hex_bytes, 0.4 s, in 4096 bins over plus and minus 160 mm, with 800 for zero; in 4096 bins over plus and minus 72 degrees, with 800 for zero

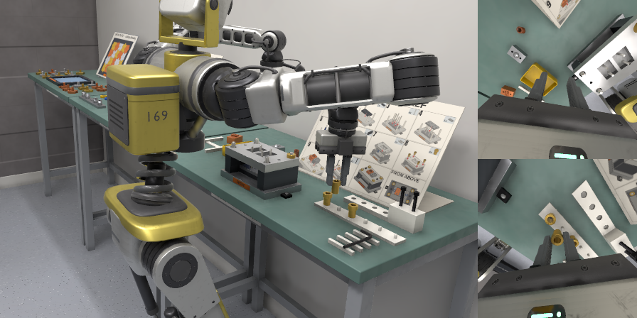R 255 402 1070, 0 100 0, 100 0 9, 23. L 105 311 1403, 0 100 0, -42 0 -91, 39. Base. Camera 488, 1 32 95, 100 -4 0

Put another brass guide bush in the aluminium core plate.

AC44125F9800800800E3E800800800800800800A4B800800800
